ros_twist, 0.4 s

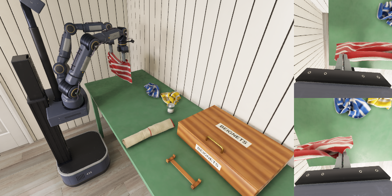R 531 -73 330, -1 0 -100, 1 -100 0, 2. L 528 220 330, 0 0 -100, 0 -100 0, 2. Base. Camera 19 -1288 794, 43 72 -55, 85 -52 -1

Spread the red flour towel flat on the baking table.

right_twist: {linear: {x: -0.001, y: 0.001, z: 0.001}, angular: {x: 0.00, y: 0.00, z: 0.00}}
right_gripper: {position: 0.000}
left_twist: {linear: {x: -0.001, y: 0.000, z: 0.003}, angular: {x: 0.00, y: 0.00, z: 0.00}}
left_gripper: {position: 0.000}
cmd_vel: {linear: {x: 0.000, y: 0.000}, angular: {z: 0.000}}
